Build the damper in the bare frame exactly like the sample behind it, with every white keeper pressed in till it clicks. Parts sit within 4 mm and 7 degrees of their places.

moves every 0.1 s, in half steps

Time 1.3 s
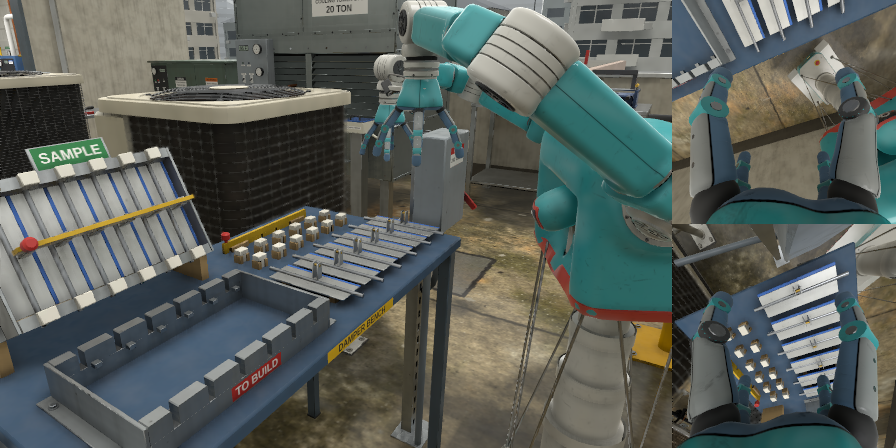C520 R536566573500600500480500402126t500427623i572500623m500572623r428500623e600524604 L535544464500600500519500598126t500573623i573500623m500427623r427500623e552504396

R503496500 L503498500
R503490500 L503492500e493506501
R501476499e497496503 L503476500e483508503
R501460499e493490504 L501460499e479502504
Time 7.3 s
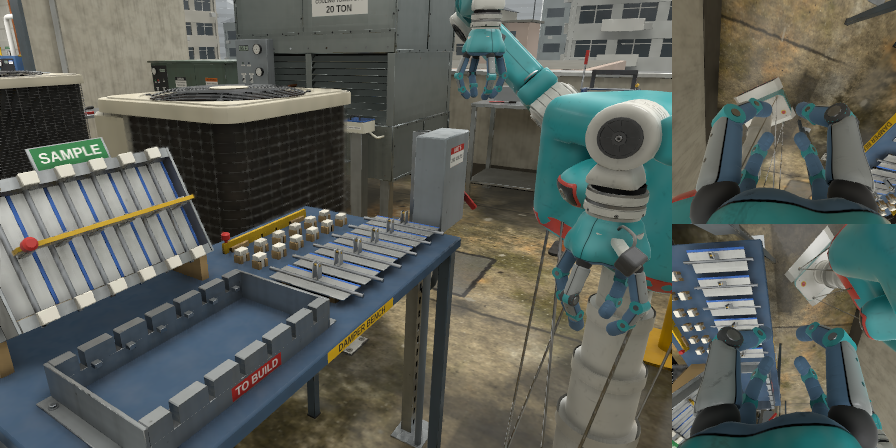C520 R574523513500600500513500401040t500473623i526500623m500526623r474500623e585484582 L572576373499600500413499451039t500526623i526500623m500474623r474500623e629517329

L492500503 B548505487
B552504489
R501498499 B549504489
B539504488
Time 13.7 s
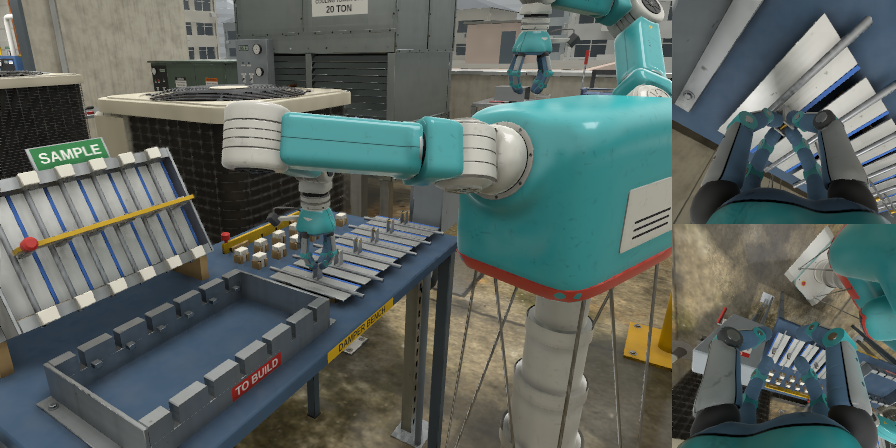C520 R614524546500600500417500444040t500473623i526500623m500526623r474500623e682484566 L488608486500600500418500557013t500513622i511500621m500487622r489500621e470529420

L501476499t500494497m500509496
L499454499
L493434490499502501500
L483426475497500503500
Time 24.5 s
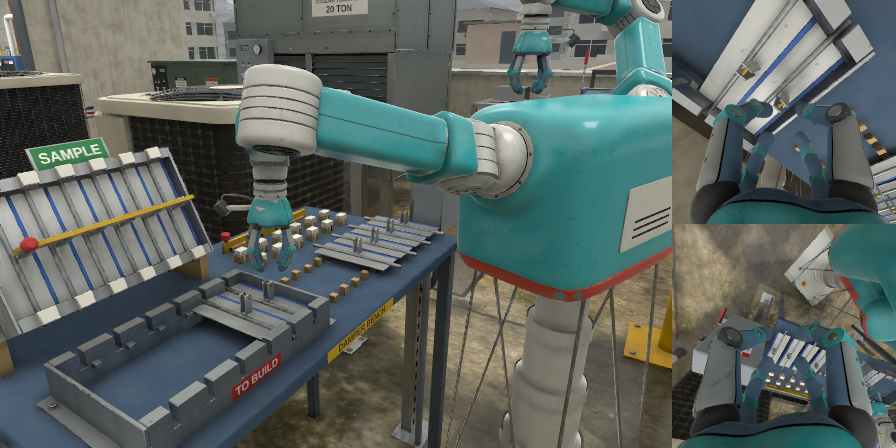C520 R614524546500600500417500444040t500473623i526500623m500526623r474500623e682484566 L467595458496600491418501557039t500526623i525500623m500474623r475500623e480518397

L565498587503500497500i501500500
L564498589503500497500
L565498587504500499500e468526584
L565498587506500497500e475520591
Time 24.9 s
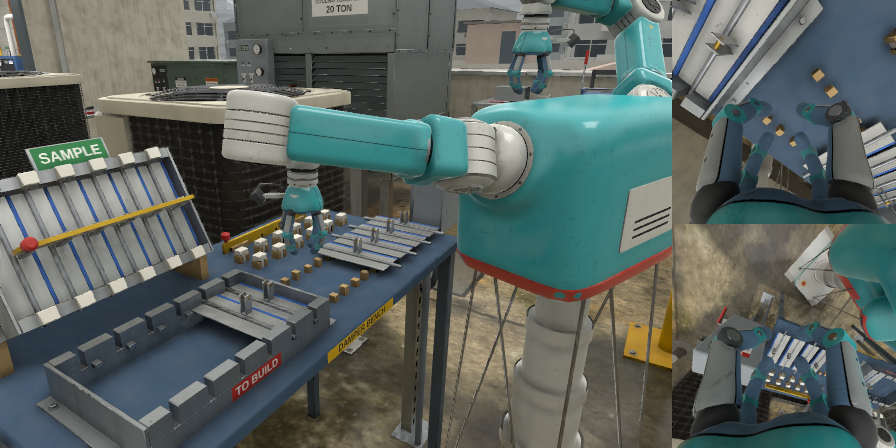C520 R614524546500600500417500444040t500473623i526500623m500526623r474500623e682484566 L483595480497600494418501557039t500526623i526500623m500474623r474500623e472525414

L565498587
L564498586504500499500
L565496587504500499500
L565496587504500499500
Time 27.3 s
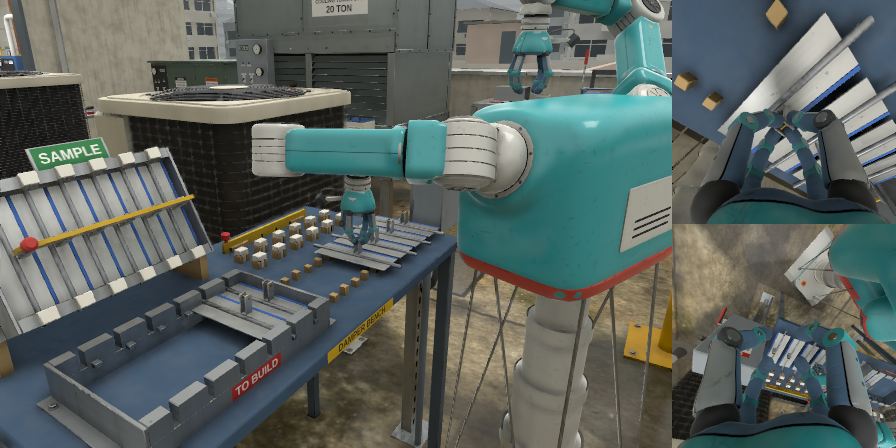C520 R614524546500600500417500444040t500473623i526500623m500526623r474500623e682484566 L511608520500600499418500557013t500513622i510500621m500487622r490500621e474541460

L500446500
L497420494t500494497
L490406484
L470430456
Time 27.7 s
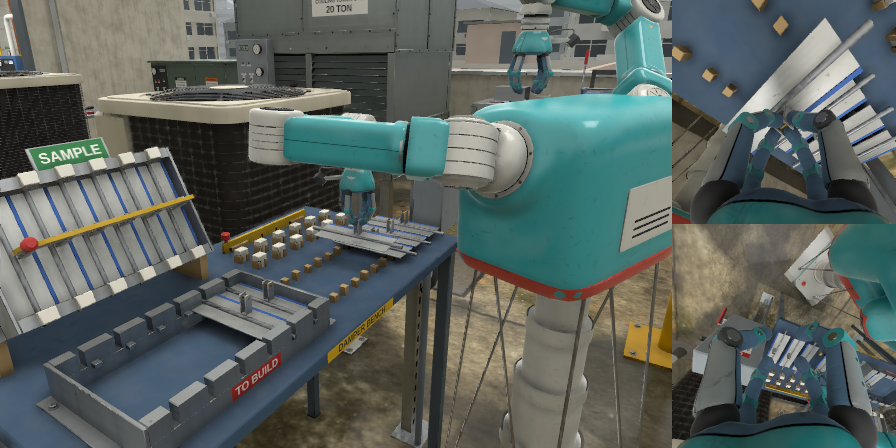C520 R614524546500600500417500444040t500473623i526500623m500526623r474500623e682484566 L510593519500600500418500557013t500513622i510500621m500487622r490500621e473533457

L449466427499502501500
L439488411
L437494410499500501500m500510495r503499499
L439496411497500503500
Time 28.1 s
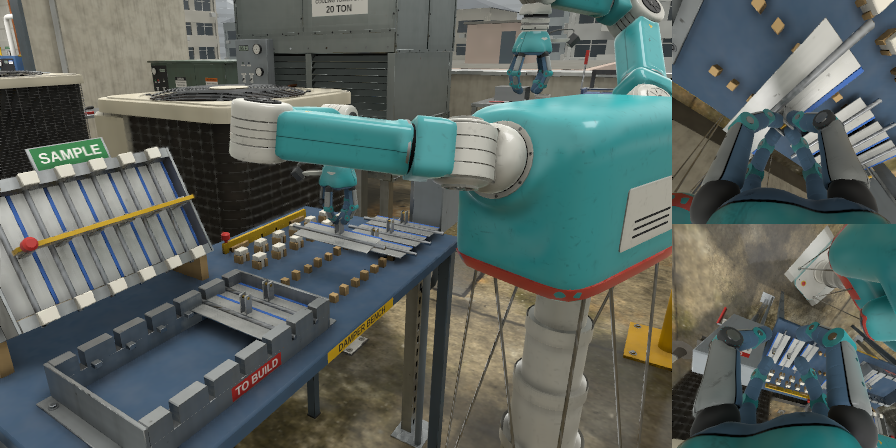C520 R614524546500600500417500444040t500473623i526500623m500526623r474500623e682484566 L498589501499600499418500557013t500513622i509500621m500487622r490500621e469528436

L439498411494500503500
L437498410
L436496411497500503500
L436496411496500504500i497499499r503499499
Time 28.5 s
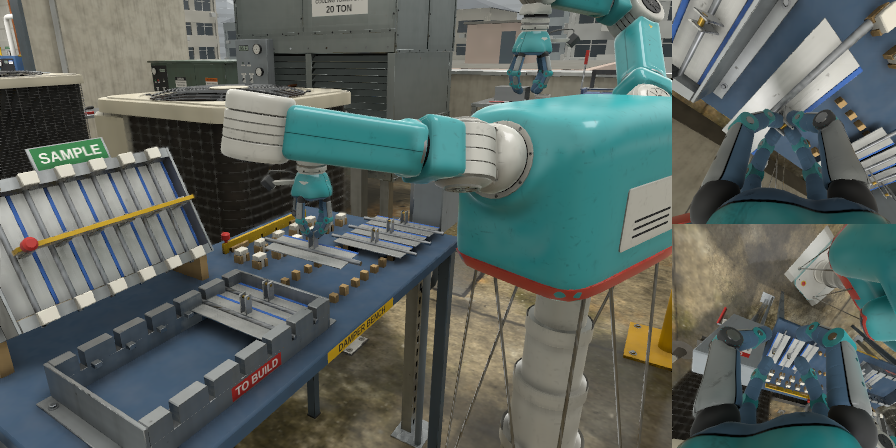C520 R614524546500600500417500444040t500473623i526500623m500526623r474500623e682484566 L486589484498600497418500557013t500513622i509500621m500487622r490500621e473523413

L437496413i497499499r503499499
L437496413497500503500i497499499r503499499
L437496410496500504500i497499499r502499499
L437498410494500503500i497499499r502499499
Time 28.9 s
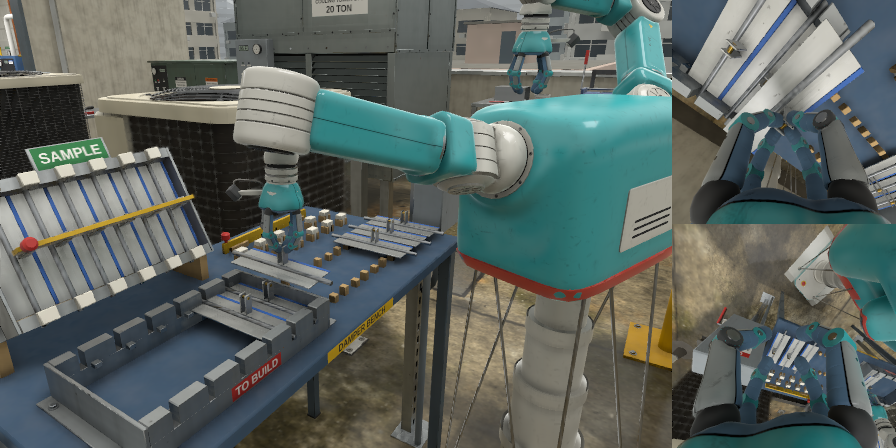C520 R614524546500600500417500444040t500473623i526500623m500526623r474500623e682484566 L470589462495600494418500557013t500513622i510500621m500487622r490500621e482517396

L437498413496500501500i497499498r502499498
L437496413497500503500i497499498m501510495r502498498
L437498413497500503500i497498498m501510495r502498499e537484460
L440502415497500503500i497498499m501510495r502498499
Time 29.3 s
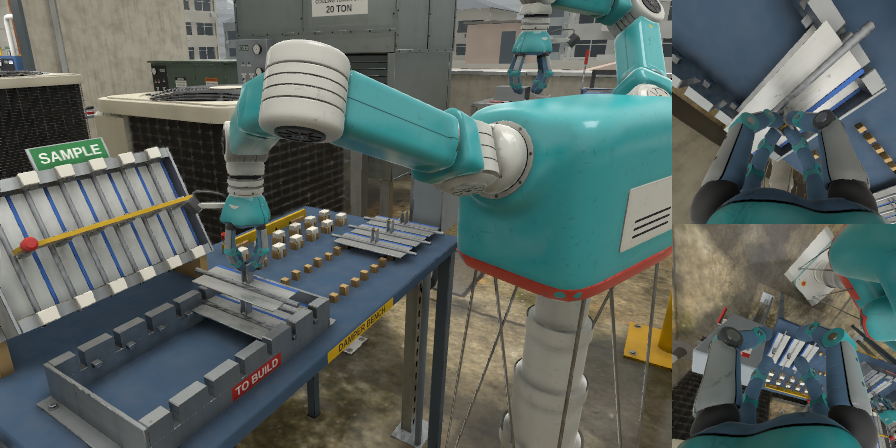C520 R614524546500600500417500444040t500473623i526500623m500526623r474500623e682484566 L456589442494599491418500557013t500513622i509500621m500487622r490500621e490512386

L446508427i498498499r502498500
L466522452i498498499r503498499
L486530477499500501500i497498499r503498499
L497520494i498498499r503498499
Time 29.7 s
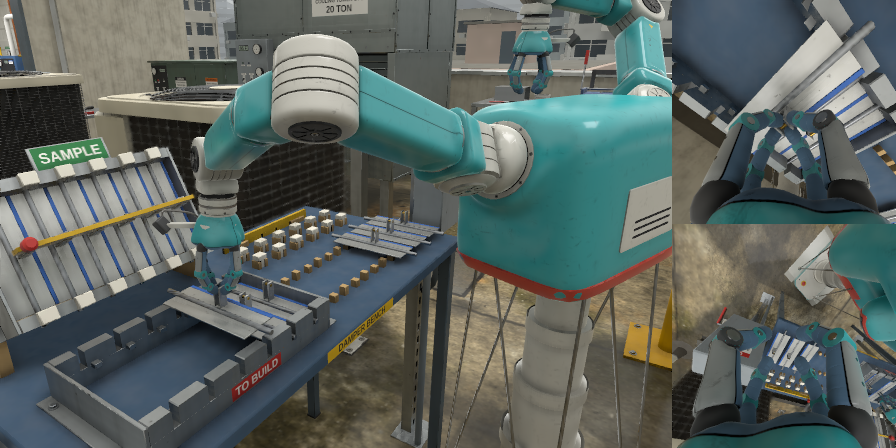C520 R614524546500600500417500444040t500473623i526500623m500526623r474500623e682484566 L448594431494599490418500557013t500513622i510500622m500487622r490500621e492511384

L500504500i497498498m501511494r502498499
Li497498498m501511494r502498499
Li497498498m501511494r502498499
L501498499i498498499m501510495r502498499
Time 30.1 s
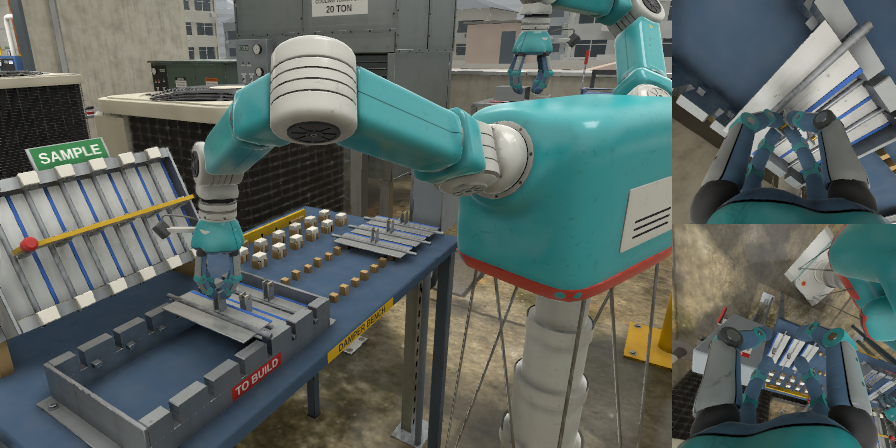C520 R614524546500600500417500444040t500473623i526500623m500526623r474500623e682484566 L448595431493599490418500557013t500513622i509500621m500487622r490500621e492511384

L501508501497500500500i498498499m501510495r502498499
L501518501496500501500i498498499m501510495r502498499
L500524500496500501500i497498498m501511494r502498499
L501524499i497498498m501511494r501498499
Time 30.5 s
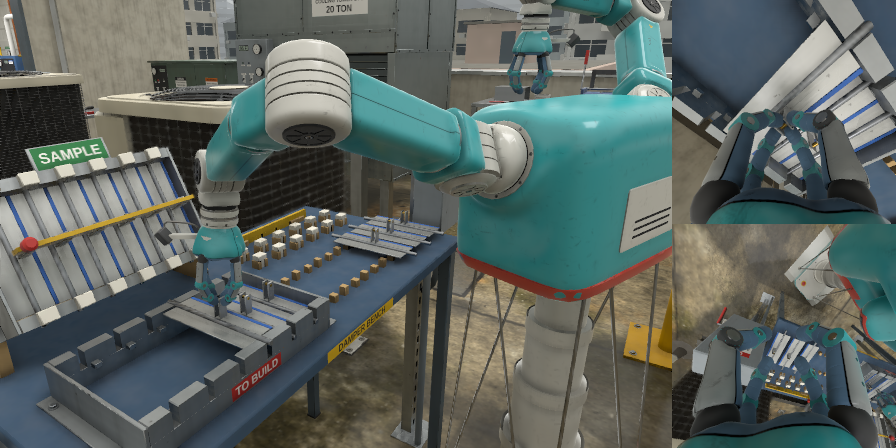C520 R614524546500600500417500444040t500473623i526500623m500526623r474500623e682484566 L448599431493599488418501557013t500513622i510500621m500487622r490500621e490512386

L501524499i497498498m501511494r501498499
L500520500i498498499m501510495r502498499
L500510500i498498499m501510495r502498500
Li498498499m501510495r502498500
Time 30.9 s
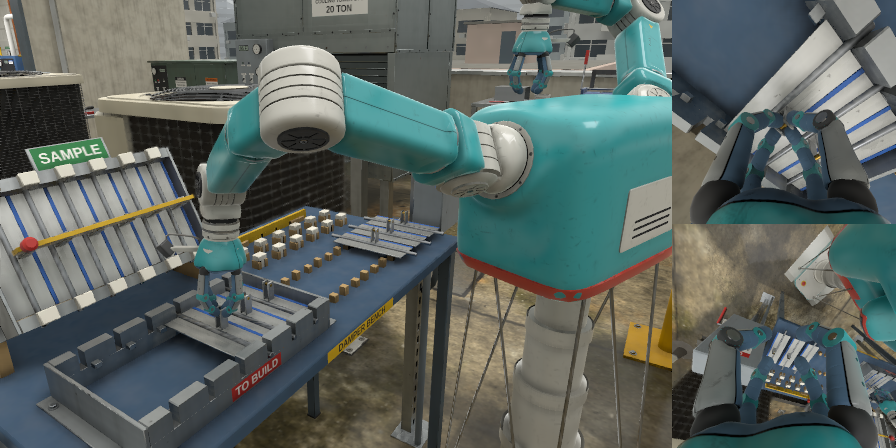C520 R614524546500600500417500444040t500473623i526500623m500526623r474500623e682484566 L448604431493599487418501557013t500513622i509500621m500487622r490500621e488514387

Li498498499m501510495r501498500
Li498498499m501511494r501498499
L501498499t500495497i498498499m501508496r501498499
Lt500498499i499499500m500503499r500499500
L500500500t500501500i501500500m500499500r499500500
Lt500502500i502500500m500498500r498500500
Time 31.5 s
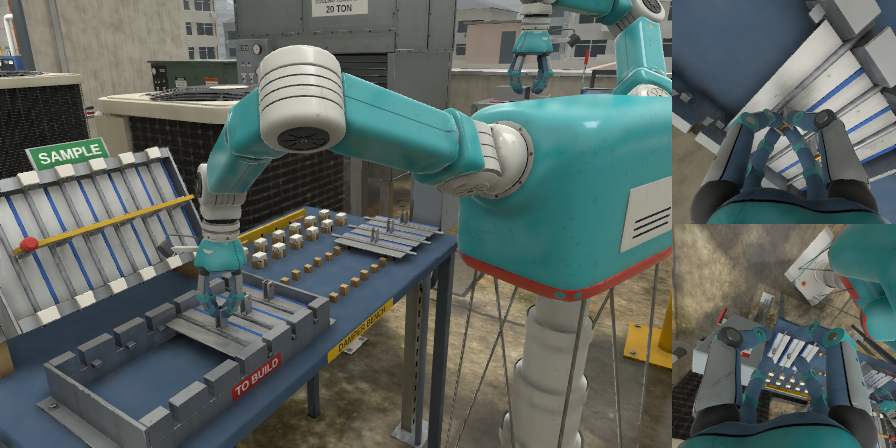C520 R614524546500600500417500444040t500473623i526500623m500526623r474500623e682484566 L448604431493599487418501557015t500514623i510500621m500486622r490500621e488514387

L500494500t500504500i504500500m500497500r496500501
L503474500t500504500i505500500m500496500r495500501
L507452507t500510500i515500501m500489500r485500501
L527452535r487500501
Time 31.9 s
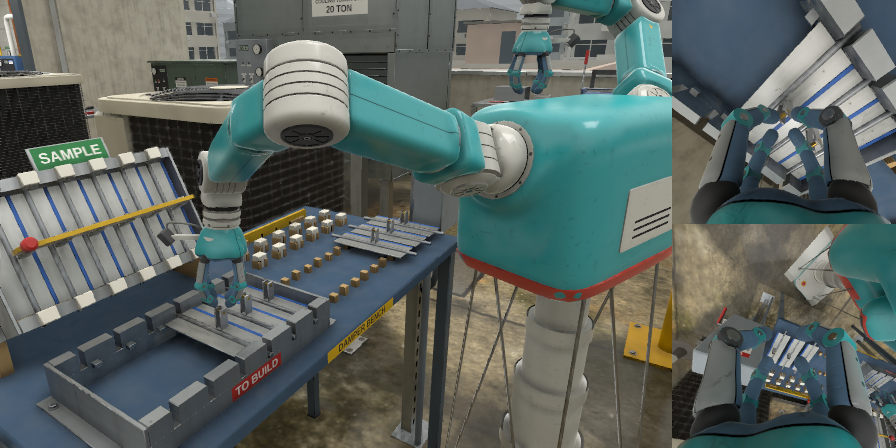C520 R614524546500600500417500444040t500473623i526500623m500526623r474500623e682484566 L449598433493599487418501557029t500522623i519500622m500479622r481500622e490512386

L547466563501500499500t500507501i510500502m500492501r490500501
L558482580503500497500i505500501
L561492586
L564496586503500497500
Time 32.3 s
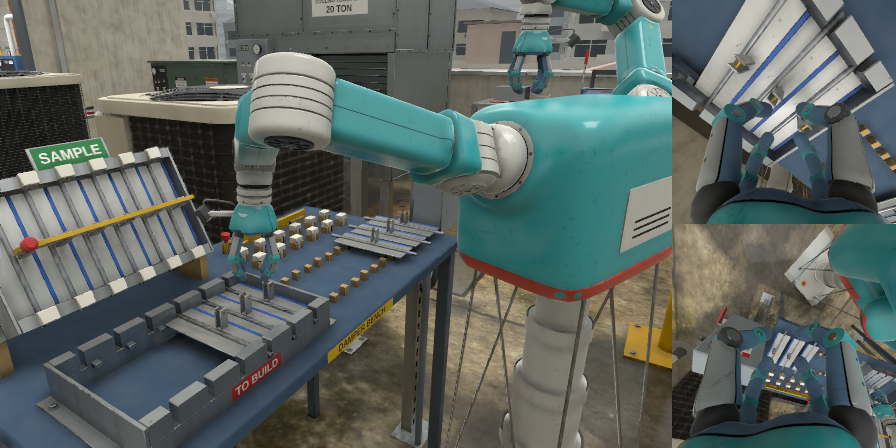C520 R614524546500600500417500444040t500473623i526500623m500526623r474500623e682484566 L460595448493599489418501557039t500526623i526500623m500474623r474500623e486515391

L565498587
L565498587504500499500
L565498587504500499500
L564498586503498497500e462528578
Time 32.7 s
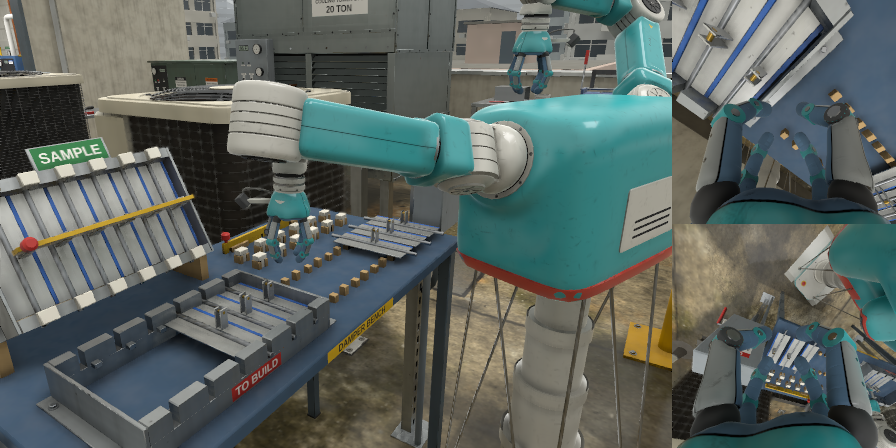C520 R614524546500600500417500444040t500473623i526500623m500526623r474500623e682484566 L476595471495600492418501557040t500527623i526500623m500474623r474500623e477521403

L563498587503500497500e466522585
L564496589506500497500
L565498587
L564498586503500497500
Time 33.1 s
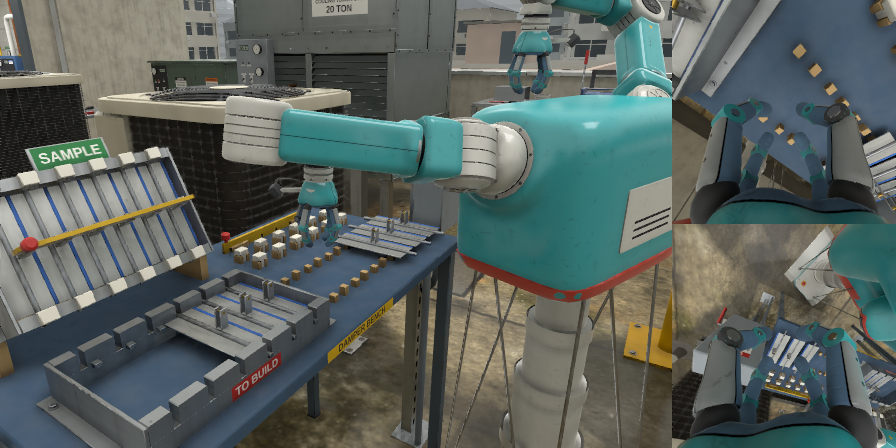C520 R614524546500600500417500444040t500473623i526500623m500526623r474500623e682484566 L490595490497600494418501557040t500527623i526500623m500474623r474500623e470527423

L563498587503500497500
L563498587504500499500
L565496587504500499500
L565496587506500497500
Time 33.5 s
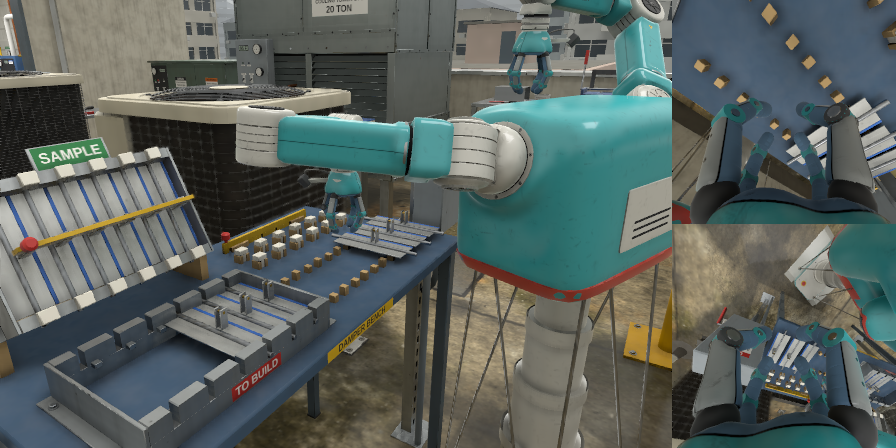C520 R614524546500600500417500444040t500473623i526500623m500526623r474500623e682484566 L504595510498600497418500557040t500527623i526500623m500474623r474500623e470532446

L564498586e524510597
L564498586504500499500
L564500586503500497500
L557512579503500497500
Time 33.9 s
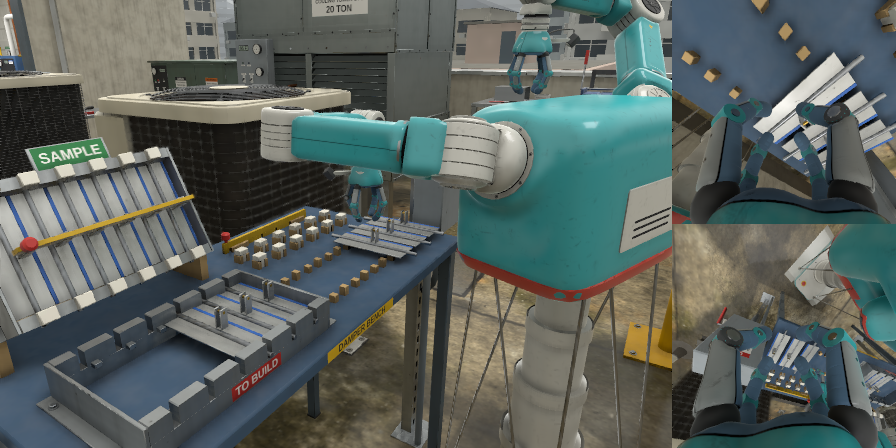C520 R614524546500600500417500444040t500473623i526500623m500526623r474500623e682484566 L518595529500600499418501557040t500527623i526500623m500474623r474500623e477535467

L548526568
L533536541503500500500
L516536515
L501522501
